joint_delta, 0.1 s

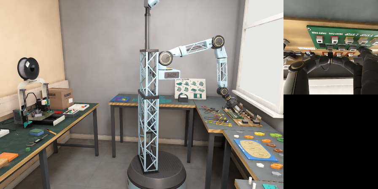R joints 9 68 -5 108 -4 -38 -78, 781 -179 62, 65 -15 -74, 28 96 5, 9, tips 0 -18 159, 30 94 177, 0 14 161, -30 93 177. Torso joints 738. Base. Camera -506 -1774 635, 19 96 -21, 98 -19 0

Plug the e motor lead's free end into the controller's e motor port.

R501503501499501497502491t500510494i500501500m500484491r500500500
